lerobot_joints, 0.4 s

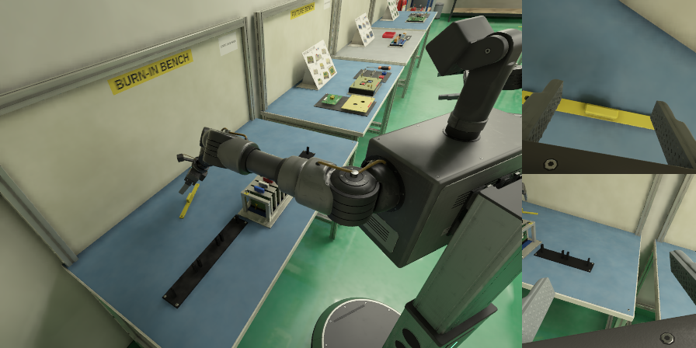R joints -16 65 61 120 -63 28 -125, 426 -455 409, 71 67 -21, 69 -59 42, 110. L joints 90 33 -124 49 -57 -18 -10, 708 566 99, 33 55 -77, 85 -52 0, 84. Torso joints 797. Base. Camera -250 579 842, 73 -28 -63, -40 -91 -6
{"right_j1.pos": -15.8, "right_j2.pos": 65.3, "right_j3.pos": 61.0, "right_j4.pos": 119.9, "right_j5.pos": -63.4, "right_j6.pos": 28.4, "right_j7.pos": -124.5, "right_grip.pos": 100, "left_j1.pos": 90.3, "left_j2.pos": 32.7, "left_j3.pos": -124.3, "left_j4.pos": 49.2, "left_j5.pos": -56.6, "left_j6.pos": -17.7, "left_j7.pos": -9.7, "left_grip.pos": 77, "t1.pos": 797.5, "forward.pos": 0.0, "left.pos": 0.0, "turn_left.pos": 0.0}

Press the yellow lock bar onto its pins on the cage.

{"right_j1.pos": -15.8, "right_j2.pos": 65.3, "right_j3.pos": 61.0, "right_j4.pos": 120.0, "right_j5.pos": -63.4, "right_j6.pos": 28.4, "right_j7.pos": -124.5, "right_grip.pos": 100, "left_j1.pos": 86.1, "left_j2.pos": 31.5, "left_j3.pos": -124.2, "left_j4.pos": 45.7, "left_j5.pos": -53.0, "left_j6.pos": -17.5, "left_j7.pos": -10.3, "left_grip.pos": 62, "t1.pos": 797.5, "forward.pos": -0.1, "left.pos": 0.0, "turn_left.pos": 0.0}
